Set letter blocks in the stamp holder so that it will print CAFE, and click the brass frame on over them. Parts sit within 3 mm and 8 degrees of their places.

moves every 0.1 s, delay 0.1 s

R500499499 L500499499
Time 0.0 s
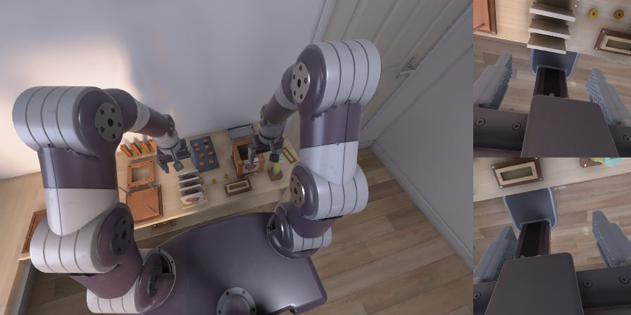C558 R523655347500600500596500527094e529540307 L444657340500600500596500527094e443547295

B501500495
B504499484
B507497468
B511496453
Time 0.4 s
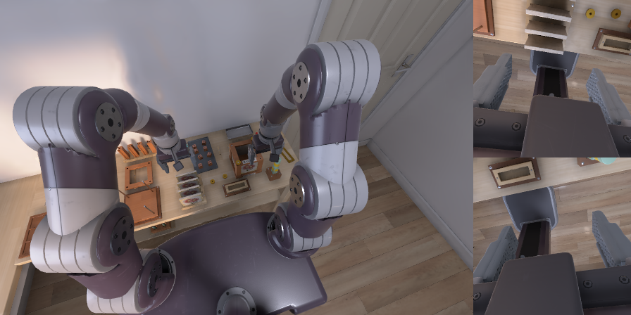C558 R523655348500600500596500527094e529540308 L444657340500600500596500527094e443547295

B514495441
B516495432
B516494428
B516494428
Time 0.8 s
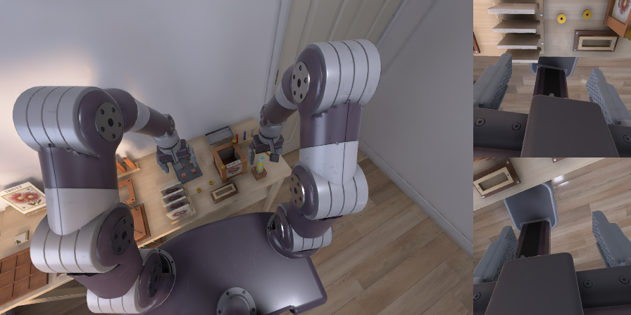C558 R523655347500600500596500527094e528540307 L444657340500600500596500527094e442547292

B515494432
B514495440
B511496452
B507498467
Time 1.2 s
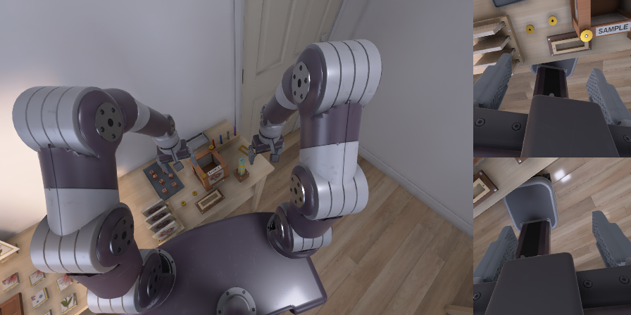C558 R523655347499600500596501527094e528540307 L444657339500600500596500527094e442547293

B504499483
hold
hold
hold
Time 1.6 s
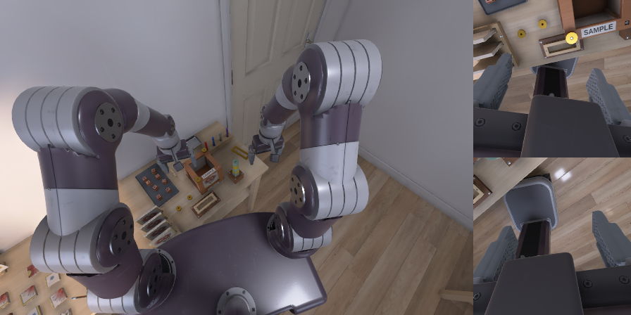C558 R523655347499600500596500527094e529540307 L444657339500600500596500527094e443547294

hold
hold
hold
hold
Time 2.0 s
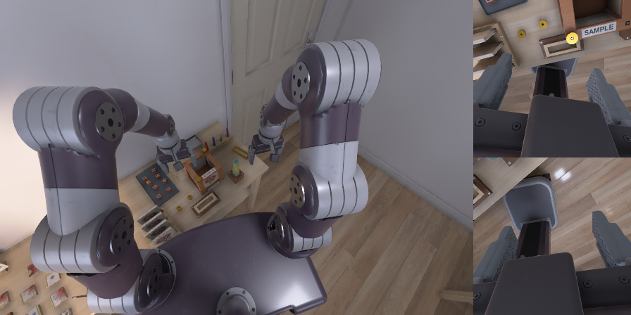C558 R523655347500600500596500527094e529540307 L444657340500600500596500527094e443547295

L495505500500495500460
L489513503500489500460
L480524506500480500468
L473532509501473500500
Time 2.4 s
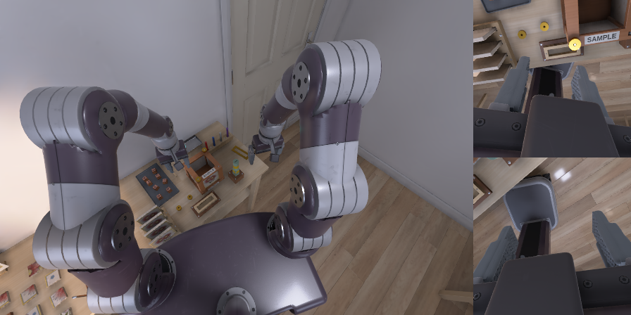C558 R523655348500600500596500527094e529540308 L441661341500600500593500537054e442549297

L469537510501469500500
L468539510501468500500
L467539510501467501500
L467540510501466501500
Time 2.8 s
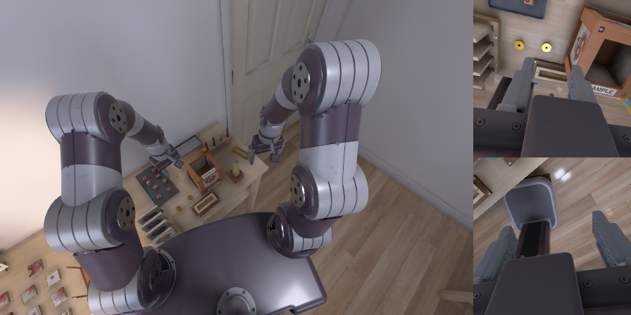C558 R523655347500600500596500527094e529540307 L429677345501600500568500574044e435560307

L466540510501466501500
L466540511501466500500
L467541511501466501500
L468540510501468501500
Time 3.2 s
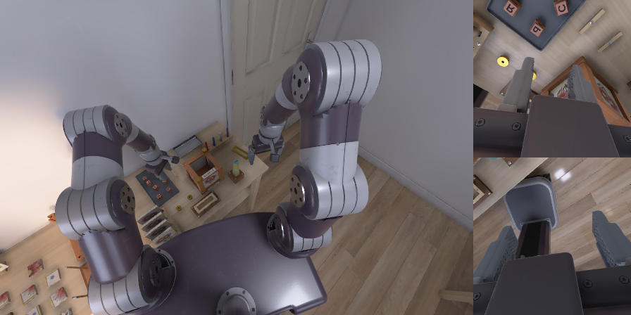C558 R523655347499600500596500527094e529540307 L415694351501600500524500597044e425575316

L472537509501471501500
L477532508501476501500
L485525505501485501500
L493519502501493501500
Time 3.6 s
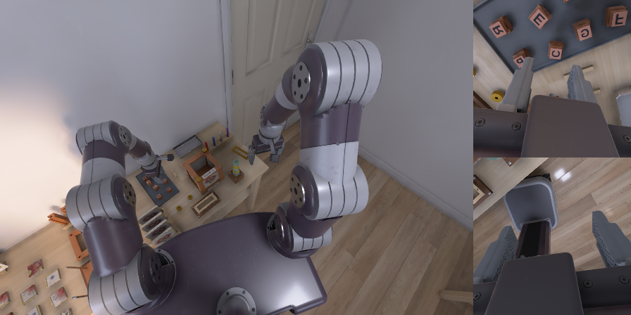C558 R523655347500600500596500527094e530540307 L404709354500600500487501599044e417591320

L498510500
L500503500501499500500
hold
L500499499500500500500
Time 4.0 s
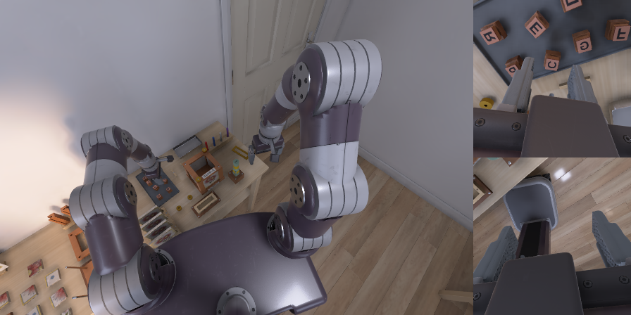C558 R523655347500600500596500527094e529540307 L403713355500600500482500598044e416597321

hold
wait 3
L501498499
hold
hold
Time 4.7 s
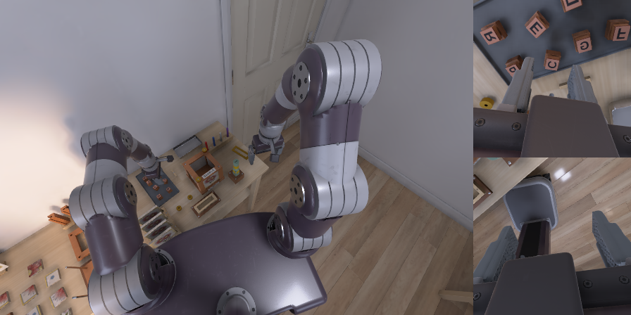C558 R523655347500600500596500527094e529540307 L403713355500600500483500598044e416596321

hold
L501508499500499500484
L502516500
L502515500
L501509500
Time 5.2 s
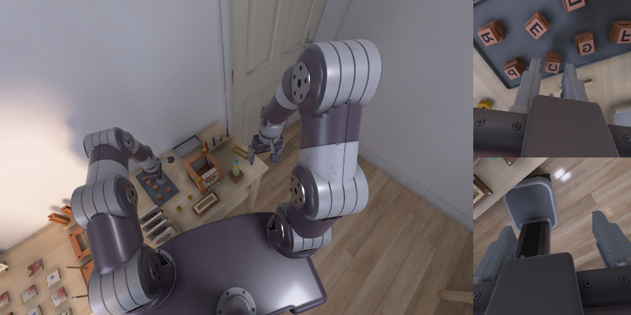C558 R523655347500600500596500527094e529540307 L403716355500600500482500598028e416600321

L500506499
L500506498
L500504499
hold
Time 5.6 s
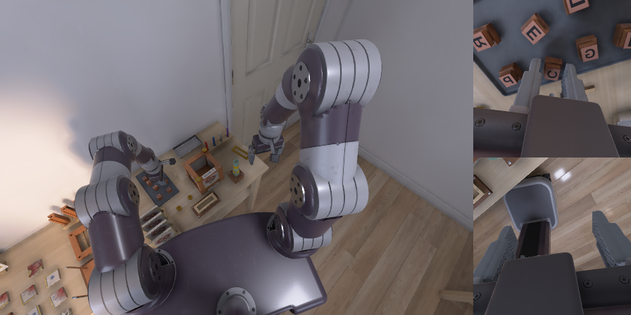C558 R523655347500600500596500527094e529540307 L403720355500600500482500598028e416603322

hold
hold
L501499499500500500482
hold
hold
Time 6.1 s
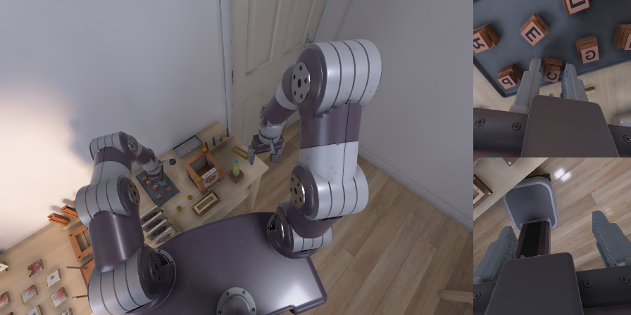C558 R523655347500600500596500527094e529540307 L403721355500600500482500598028e416604322

L500499499
L500494499
L500484499
L506475496500498500500
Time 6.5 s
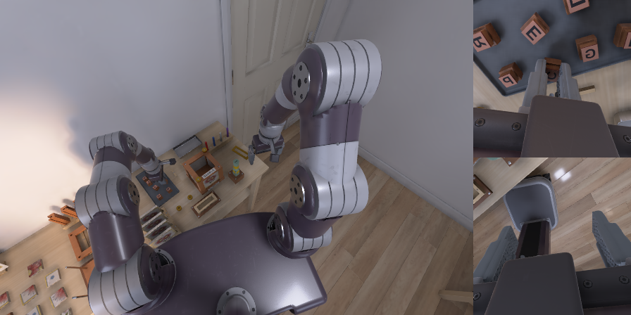C558 R523655347500600500596500527094e529540307 L403719355500600500482500598016e416603322

L517471489500495500500
L532472480499491500500
L546476471498488500500
L556482465498486500500
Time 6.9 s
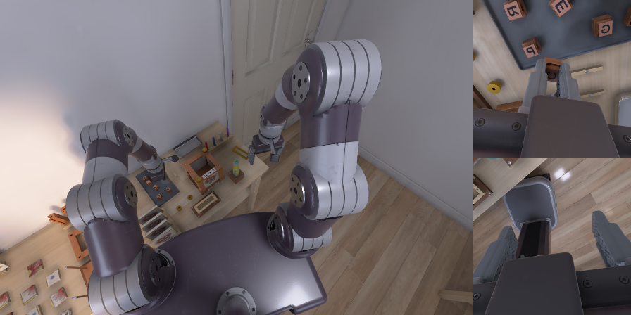C558 R523655347500600500596500527094e530540307 L413708349500600500473500596016e420590320

L560489463497485499500
L560493463497485499500
L561495463497486500500
L560495468498486500500
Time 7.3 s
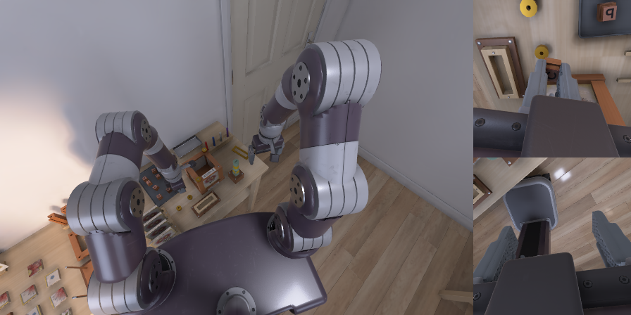C558 R523655347500600500596500527094e529540307 L437704334499600497453503588016e436580318

L560496476500486500500
L553498490502488499500
L542500505503490499500
L528504511503493499500
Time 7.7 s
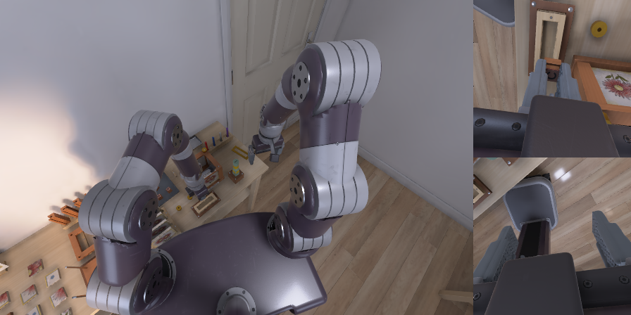C558 R522655347500600500596500527094e529540307 L459703327499600498438501578016e455577315

L514508508
L505508503
L501504500501499500500
hold
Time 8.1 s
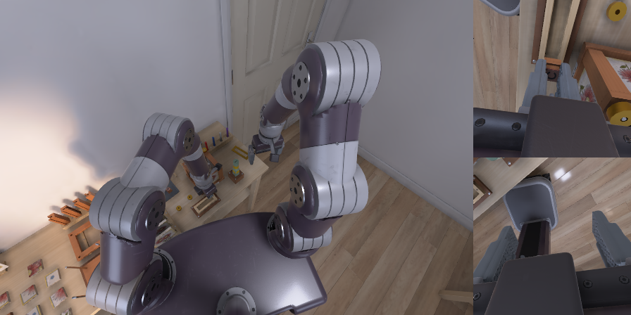C558 R523655347500600500596500527094e529540307 L465706330500600500434500576016e461580315

hold
hold
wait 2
L499499500
hold
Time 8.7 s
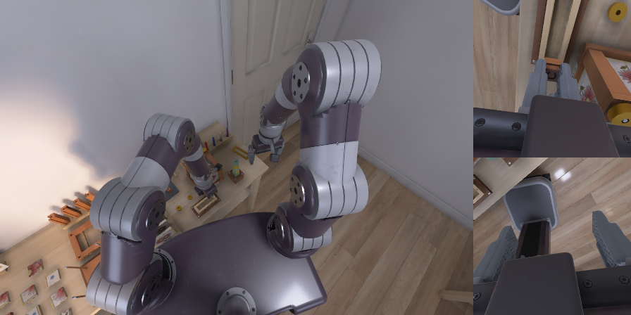C558 R523655347500600500596500527094e529540307 L465706330500600500434500575016e461581316

L499500499
hold
hold
L499506498500501500500
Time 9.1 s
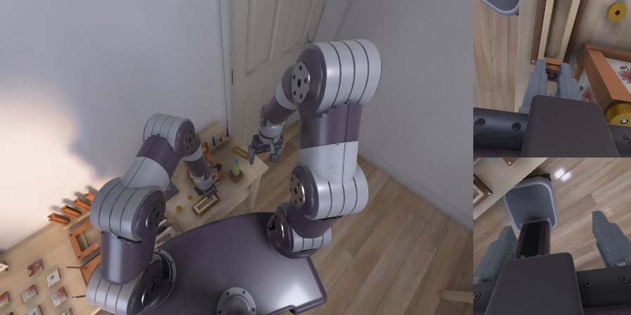C558 R523655347500600500596500527094e529540307 L465706330500600500434500575016e461581316

L498513497
L498516497
L499515498
L499513499
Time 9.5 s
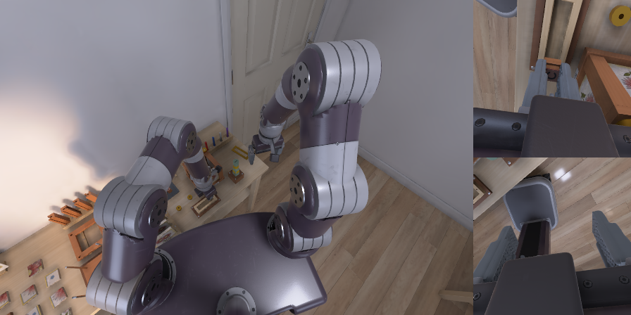C558 R523655347500600500596500527094e529540307 L464710330500600500435500576016e461585317

L500510499
L500508499
L501506500
L501506500
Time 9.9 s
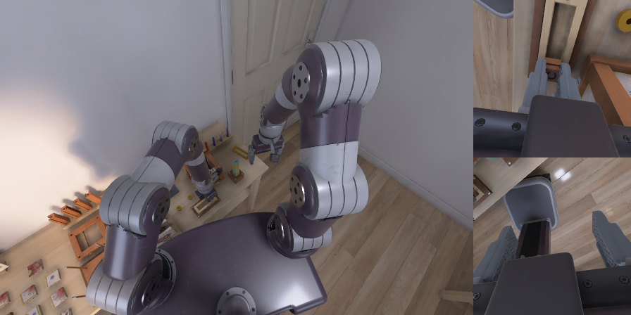C558 R523655347500600500596500527094e529540307 L464715330500600500435500576016e461590319

Re500500500 L501505500e502506506
L502507500
L502505500
L501504500
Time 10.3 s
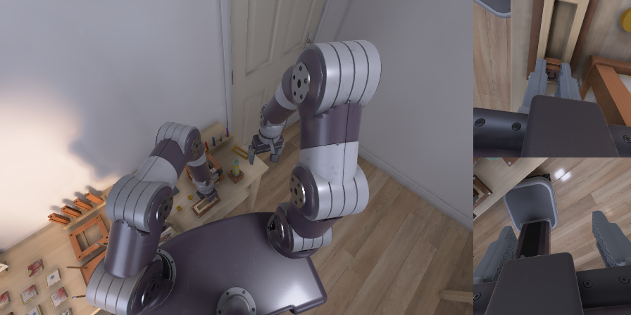C558 R523655347500600500596500527094e529540307 L465718330500600500435500576016e462592320

L500503499
hold
hold
hold
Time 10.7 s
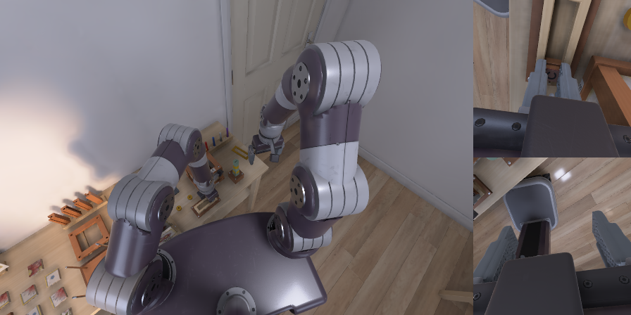C558 R523655347500600500596500527094e529540307 L465720331500600500435500576016e462594320

L499500499500500500512
hold
L500500499
hold
L500494499
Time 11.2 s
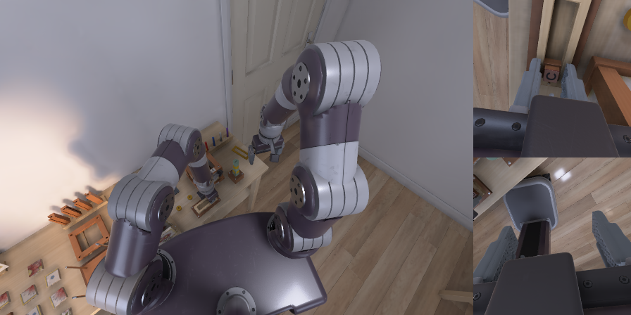C558 R523655347500600500596500527094e529541307 L465720331500600500435500576028e462594320

L499485499
L495477495500500501506
L486473489500499503500
L473476489499497504500
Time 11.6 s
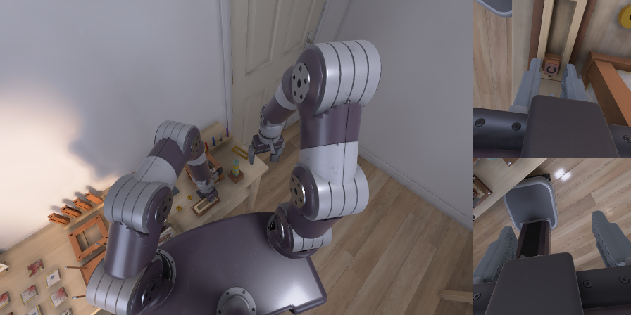C558 R523655347499600500596500527094e529540307 L465715330500600500435500576033e462589319

Re500500501 L460483496499497504500e470488485
L449492506498497502500e461495497
L442498516498497500500e454502506
L439501523499497499500
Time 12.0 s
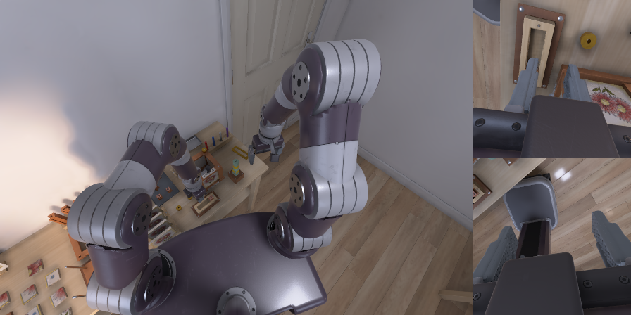C558 R522655348499600500596501527094e529540308 L450707329496600499432498573034e450583313

L438502525500497499500
L438502525502497500500
L438502524502498500500
L438502524501498500500
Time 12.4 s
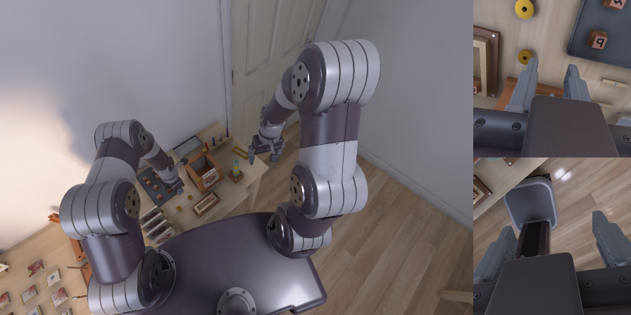C558 R523655347499600500596500527094e529540307 L425708339498600498429500570034e430586316

L438503525501497500500
L439503526501497500500
L439503525501498500500
L445505522501498500500
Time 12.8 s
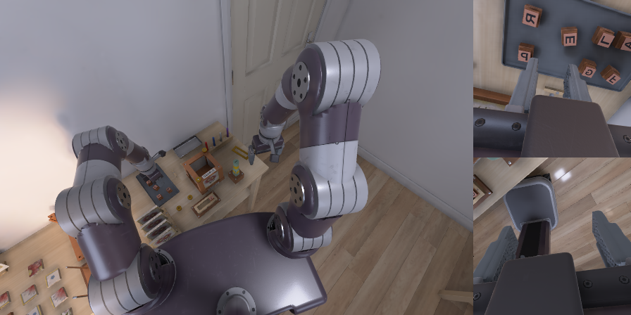C558 R523655347499600500596500527094e529540307 L400710350500600499426500567034e414593317

L453507519501498500500
L466509514
L481511508501499501500
L492510503
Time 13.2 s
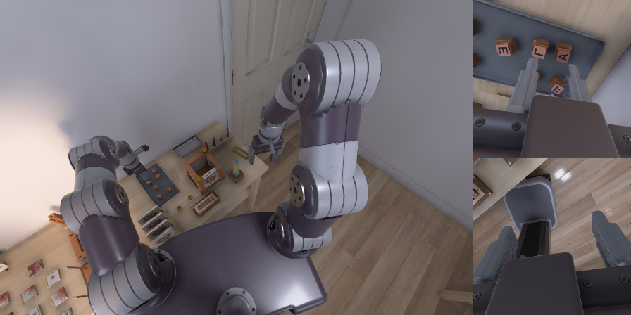C558 R523655347500600500596500527094e530540307 L380712358501600499425501566034e404606316

hold
hold
L500499500
hold
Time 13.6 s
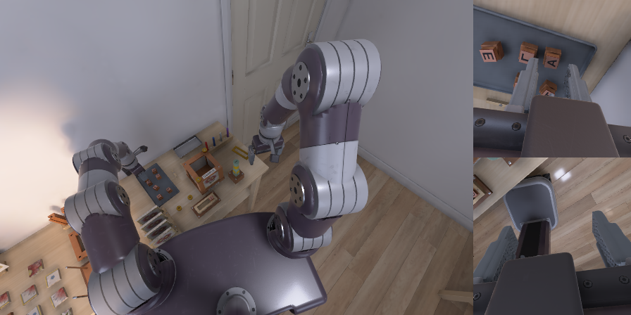C558 R523655347500600500596500527094e529540307 L378715359500600500424500565034e403610316

hold
L501507500500501500490
L502515499500502500500
L502515499
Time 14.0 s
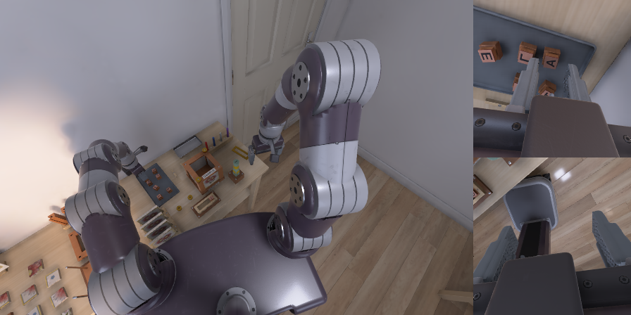C558 R523655347500600500596500527094e529540307 L378716359500600500425500566024e403611316

L501510499
hold
L501501499
hold
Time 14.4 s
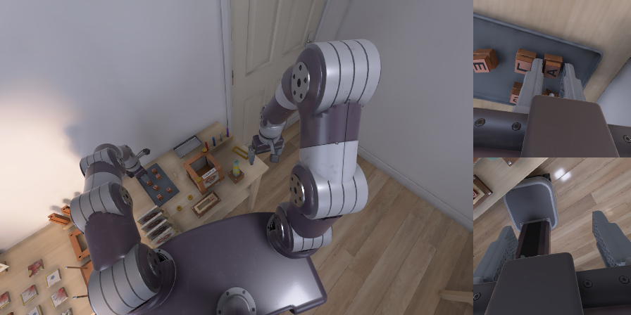C558 R523655347500600500596500527094e530540307 L378721359500600500425500567024e404616316

hold
hold
hold
L501498499
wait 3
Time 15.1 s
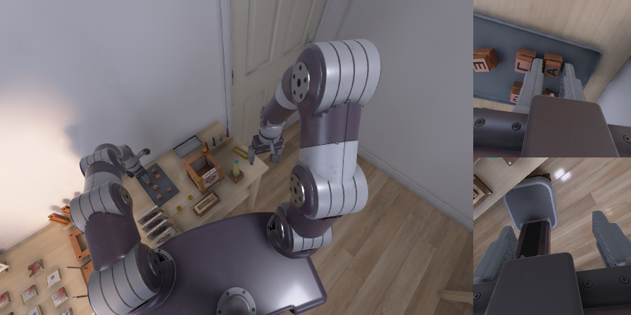C558 R523655347500600500596500527094e529540307 L378721359500600500425500567024e404616316

L501499499500500500486
hold
L501499499
hold
L501494499
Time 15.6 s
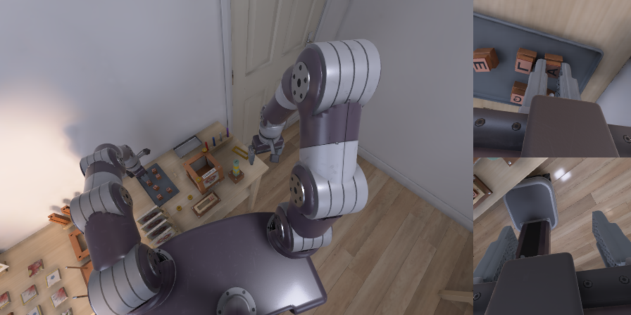C558 R523655347500600500596500527094e529540307 L378721359500600500425500567016e404616316

L501485499500500500490
L504477497500505500500
L511474495500512500500
L520476491500522500500
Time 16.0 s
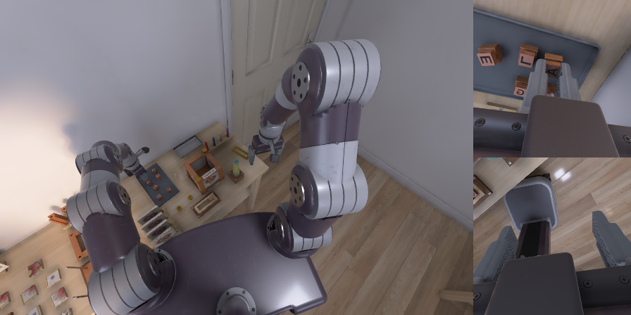C558 R523655347500600500596500527094e530540307 L379716359500600500427500568016e404610316

L528478488500532500500
L533482485500537500500
L536487484499540499500
L536493484499541499500
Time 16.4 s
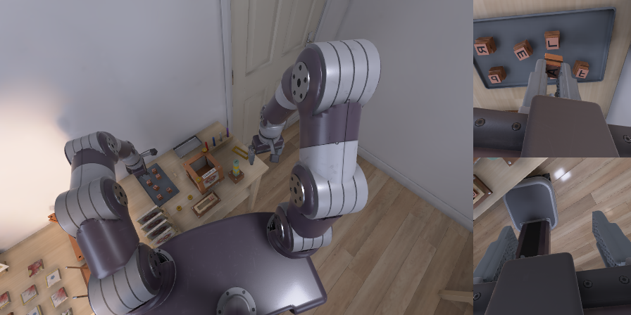C558 R523655347500600500596500527094e529540307 L389708355499600501461499592016e409596316

L536497484499541499500
L537499484500541500500
L537499484500541500500
L536499485500540500500
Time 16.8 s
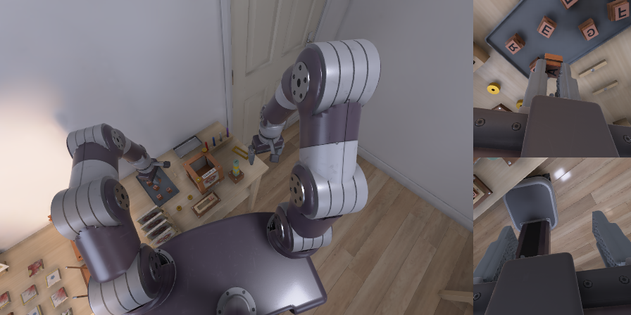C558 R523655347500600500596500527094e529540307 L404706348500600501519499598016e417588315

L536499485499540499500
L536500485499540499500
L535500485500540500500
L536500485500540500500
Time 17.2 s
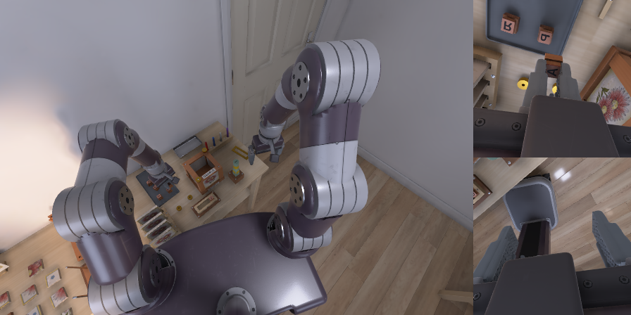C558 R523655347500600500596500527094e529540307 L419706342500600500570500571016e426585315

L536499485500540499500
L536499484500540499500
L536499485500540500500
L536500485500540500500
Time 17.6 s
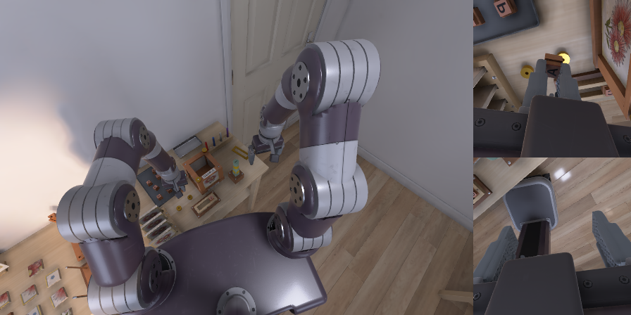C558 R523655347500600500596500527094e529540307 L434706336500600500598500520016e436582315

L536500486500540500500
L535501486500540500500
L534502487500540500500
L530504489500535499500
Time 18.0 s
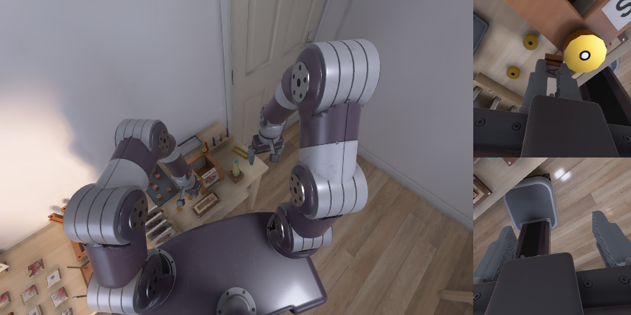C558 R523655347500600500596500527094e529540308 L449706330500600501593501462016e448582314

L525507490500529499500
L517510494500520500500
L509512496500511500500
L503510498500505500500
